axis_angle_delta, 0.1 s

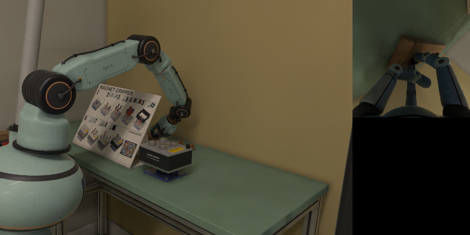R 492 403 25, -16 69 -70, -17 68 71, 24, tips 0 28 102, 14 8 145, -13 8 145. Base. Camera -120 -1060 472, 42 88 -22, 90 -43 5

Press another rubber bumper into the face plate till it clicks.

position: 0.0 0.0 -0.1; rotation: -0.99 0.11 0.10 0.1; gripper: 0.8; thumb: 0.0 0.0 0.0; index: -0.3 -0.2 -0.2; middle: 0.6 -0.4 -0.3
base: 0.0 0.0 0.0
